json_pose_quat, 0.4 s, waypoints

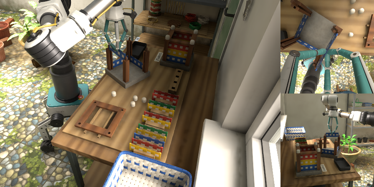R 332 -377 973, 2 1 -100, -85 -52 -2, 0, tips 0 -9 199, 4 3 199, -4 3 199. Base. Camera 247 -1252 1481, 17 73 -67, 98 -19 5
{"arm": {"position": [0.332, -0.377, 0.973], "rotation": [0.008, -0.873, 0.488, -0.004], "gripper": 0.000, "thumb": [0.000, -0.009, 0.199], "index": [0.004, 0.003, 0.199], "middle": [-0.004, 0.003, 0.199]}, "base": [0.000, 0.000, 0.000]}

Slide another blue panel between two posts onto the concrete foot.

{"arm": {"position": [0.333, -0.376, 0.994], "rotation": [0.009, -0.873, 0.488, -0.009], "gripper": 0.008, "thumb": [0.000, 0.004, 0.194], "index": [-0.011, -0.006, 0.191], "middle": [0.013, -0.007, 0.191]}}
